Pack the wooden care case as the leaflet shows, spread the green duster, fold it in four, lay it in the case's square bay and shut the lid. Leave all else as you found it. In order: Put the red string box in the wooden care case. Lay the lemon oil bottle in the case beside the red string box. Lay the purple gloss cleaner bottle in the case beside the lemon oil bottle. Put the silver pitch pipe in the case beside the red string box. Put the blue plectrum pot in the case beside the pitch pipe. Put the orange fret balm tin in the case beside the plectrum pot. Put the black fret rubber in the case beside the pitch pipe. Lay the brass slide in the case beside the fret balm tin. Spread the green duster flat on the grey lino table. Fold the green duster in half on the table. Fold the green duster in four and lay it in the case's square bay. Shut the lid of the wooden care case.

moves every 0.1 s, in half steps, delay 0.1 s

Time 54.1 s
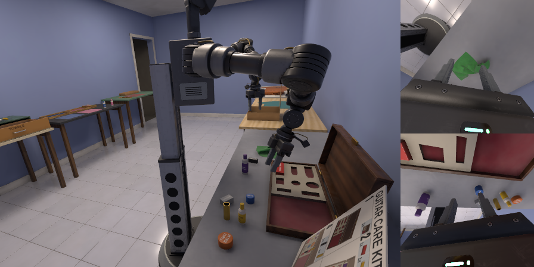C518 R563603433461592505488501401049e561505382 L587574583500600500598500522059e580474635

R427500389508580524500
R425500391512580524500
R427504389516582520500
R429516393518582518500
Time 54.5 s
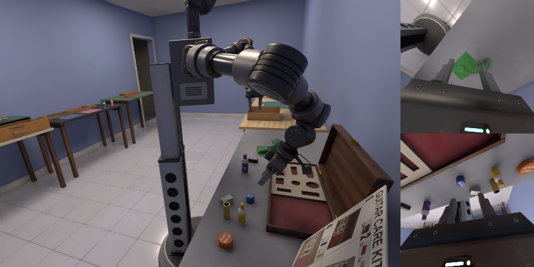C518 R548603411457583534438500421049e532505364 L587574583500600500598500522059e580474635

R435532402518578516500
R441552412520576514500
R455556430518566508500
R468548448512548504500
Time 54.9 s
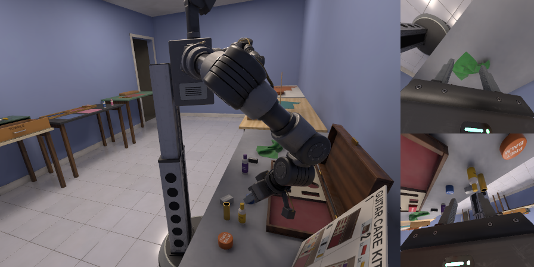C518 R536610392475573564407500463049e515508360 L587574583500600500598500522059e580474635

R482530470508528502500
R492514488
R498504498500504500500
hold
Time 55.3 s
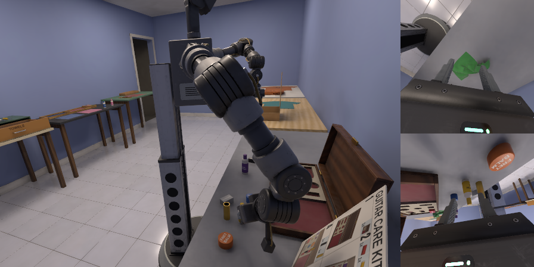C518 R533615387486569571402500480049e513510360 L587574583500600500598500522059e580474635

hold
R498508510
R498516518
R494530532
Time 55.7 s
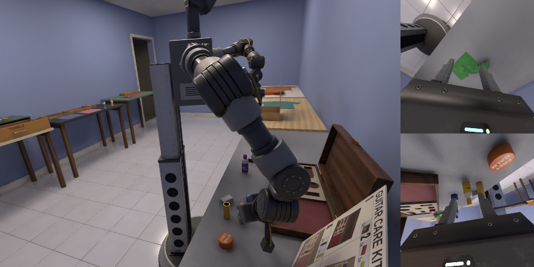C518 R532616388486570571402500481049e512511360 L587574583500600500598500522059e580474635

R494540542
R490544546
R492540542
R494528528
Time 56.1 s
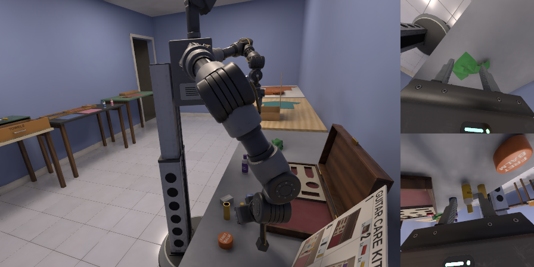C518 R531624396486569571402500481049e514515361 L587574583500600500598500522059e580474635

R496518516
R498508508
R498502504500500500460
R500498502500500500460
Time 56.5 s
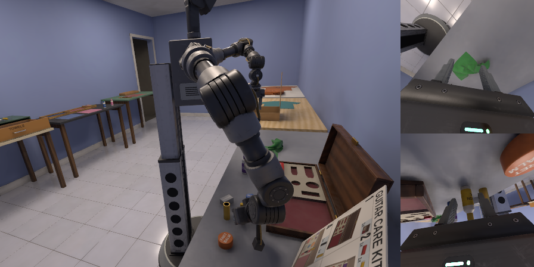C518 R530627399486569571402500481049e515517362 L587574583500600500598500522059e580474635

R500498500500500500460
R500500500500500500460
R500500500500500500472
R500500500
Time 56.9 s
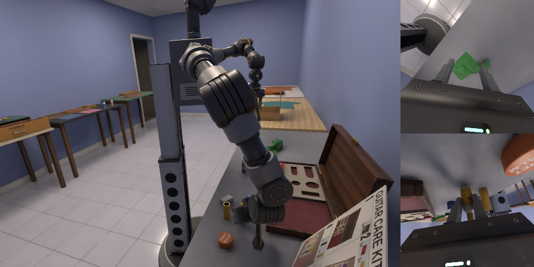C518 R530627399486569571402500481023e514517361 L587574583500600500598500522059e580474635

R500498500
R502490502498498500500
R506480506496496498500
R518466518490484496500
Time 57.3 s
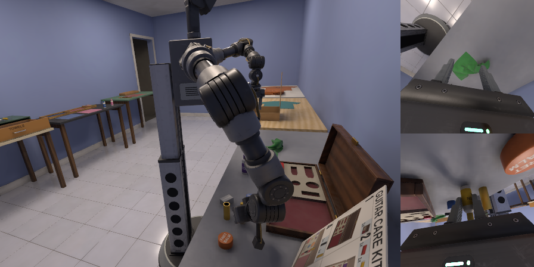C518 R531625399485570570402500480023e514515361 L587574583500600500598500522059e580474635

R532458534482468494500
R552456554474450490500e552474506
R567462567468438486500
R579472575464430478500
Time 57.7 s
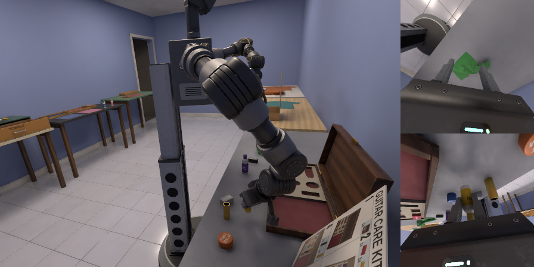C518 R540617408473581552412501453023e522510362 L587574583500600500598500522059e580474635

R579484577464428474500
R581492579468428470500
R581496581474428466500
R579498581478430462500
